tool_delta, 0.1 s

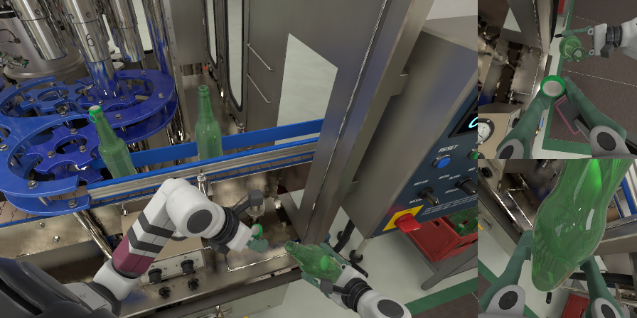R 210 667 303, -40 49 77, 58 -52 63, 78. L 39 516 282, 56 81 18, 62 -26 -74, 12. Head 29 43. Camera 1591, 0 68 73, 100 0 0

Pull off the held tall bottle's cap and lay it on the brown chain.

R515502500503505509490 L510459480508492486489 E500500
